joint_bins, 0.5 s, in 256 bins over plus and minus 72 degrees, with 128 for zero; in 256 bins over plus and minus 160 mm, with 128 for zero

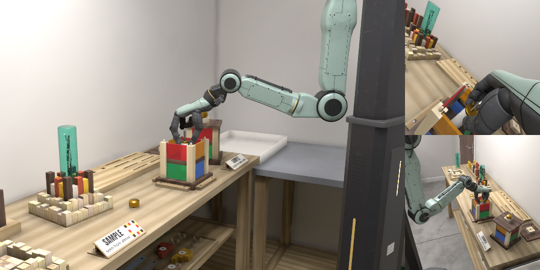R joints -46 -6 116 -9 -65 12, 420 340 126, 11 8 -99, 81 57 14, 22, tips 19 32 148, 31 73 150, 8 72 150, -13 51 68. Torso joints 834. Base. Camera -707 1273 467, 73 -65 -21, -67 -74 1

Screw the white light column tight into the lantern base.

107 138 117 82 98 197 15 128 128 128 128 128 128 128 128 128 128 128 128 128 128 128 128
